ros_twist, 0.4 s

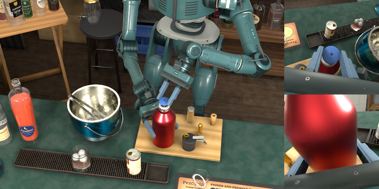R 587 110 83, 66 71 -26, 73 -68 0, 90. L 579 105 245, 70 -24 -67, -32 -95 0, 37. Base. Camera 1748 482 1467, -67 -27 -70, -36 93 -1

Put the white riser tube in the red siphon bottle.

right_twist: {linear: {x: 0.000, y: 0.000, z: 0.000}, angular: {x: 0.00, y: 0.00, z: 0.00}}
right_gripper: {position: 0.084}
left_twist: {linear: {x: 0.000, y: 0.001, z: -0.025}, angular: {x: 0.00, y: 0.00, z: 0.00}}
left_gripper: {position: 0.032}
cmd_vel: {linear: {x: 0.000, y: 0.000}, angular: {z: 0.000}}
